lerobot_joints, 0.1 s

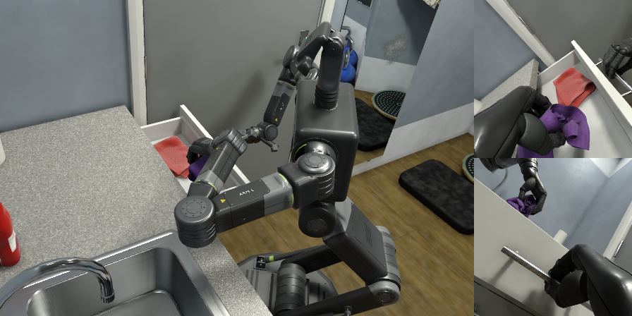R joints 46 78 -110 118 -110 -56 156, 327 -215 793, 64 51 -58, 45 36 82, 0, tips 15 38 123, 20 46 123, 4 44 121, -12 46 121, -28 53 110. L joints 85 36 -89 138 41 -71 66, 354 -2 918, 12 -11 -99, -73 66 -16, 19, tips 15 -26 125, 21 -60 126, 4 -59 125, -13 -54 122, -28 -55 109. Torso joints 249. Base. Camera 189 1159 1920, 4 -77 -64, -99 -13 9
{"right_j1.pos": 45.8, "right_j2.pos": 77.6, "right_j3.pos": -110.2, "right_j4.pos": 117.6, "right_j5.pos": -110.0, "right_j6.pos": -55.9, "right_j7.pos": 155.6, "right_grip.pos": 0, "right_thumb_x.pos": 15.0, "right_thumb_y.pos": 38.3, "right_thumb_z.pos": 123.0, "right_index_x.pos": 20.3, "right_index_y.pos": 46.1, "right_index_z.pos": 122.9, "right_middle_x.pos": 4.3, "right_middle_y.pos": 44.4, "right_middle_z.pos": 121.2, "right_ring_x.pos": -12.1, "right_ring_y.pos": 45.6, "right_ring_z.pos": 120.9, "right_little_x.pos": -28.2, "right_little_y.pos": 52.6, "right_little_z.pos": 109.9, "left_j1.pos": 85.1, "left_j2.pos": 36.3, "left_j3.pos": -88.5, "left_j4.pos": 138.3, "left_j5.pos": 40.5, "left_j6.pos": -70.7, "left_j7.pos": 65.8, "left_grip.pos": 20, "left_thumb_x.pos": 15.4, "left_thumb_y.pos": -25.8, "left_thumb_z.pos": 124.5, "left_index_x.pos": 21.3, "left_index_y.pos": -60.4, "left_index_z.pos": 125.5, "left_middle_x.pos": 3.6, "left_middle_y.pos": -59.4, "left_middle_z.pos": 125.4, "left_ring_x.pos": -12.8, "left_ring_y.pos": -54.4, "left_ring_z.pos": 122.4, "left_little_x.pos": -28.0, "left_little_y.pos": -55.4, "left_little_z.pos": 109.3, "t1.pos": 249.5, "forward.pos": 0.0, "left.pos": 0.0, "turn_left.pos": 0.0}

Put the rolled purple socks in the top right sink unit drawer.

{"right_j1.pos": 46.0, "right_j2.pos": 78.5, "right_j3.pos": -110.0, "right_j4.pos": 118.7, "right_j5.pos": -109.7, "right_j6.pos": -55.6, "right_j7.pos": 155.6, "right_grip.pos": 0, "right_thumb_x.pos": 21.4, "right_thumb_y.pos": 77.9, "right_thumb_z.pos": 99.8, "right_index_x.pos": 18.8, "right_index_y.pos": 30.0, "right_index_z.pos": 113.1, "right_middle_x.pos": 4.9, "right_middle_y.pos": 42.7, "right_middle_z.pos": 119.4, "right_ring_x.pos": -11.4, "right_ring_y.pos": 43.7, "right_ring_z.pos": 119.7, "right_little_x.pos": -26.4, "right_little_y.pos": 48.1, "right_little_z.pos": 108.1, "left_j1.pos": 77.0, "left_j2.pos": 34.0, "left_j3.pos": -93.2, "left_j4.pos": 135.6, "left_j5.pos": 28.9, "left_j6.pos": -69.8, "left_j7.pos": 67.3, "left_grip.pos": 4, "left_thumb_x.pos": 14.8, "left_thumb_y.pos": -29.9, "left_thumb_z.pos": 123.4, "left_index_x.pos": 21.1, "left_index_y.pos": -58.5, "left_index_z.pos": 124.8, "left_middle_x.pos": 3.7, "left_middle_y.pos": -58.7, "left_middle_z.pos": 125.4, "left_ring_x.pos": -12.6, "left_ring_y.pos": -53.2, "left_ring_z.pos": 122.0, "left_little_x.pos": -27.9, "left_little_y.pos": -55.3, "left_little_z.pos": 109.3, "t1.pos": 250.1, "forward.pos": -0.2, "left.pos": -0.1, "turn_left.pos": 0.0}
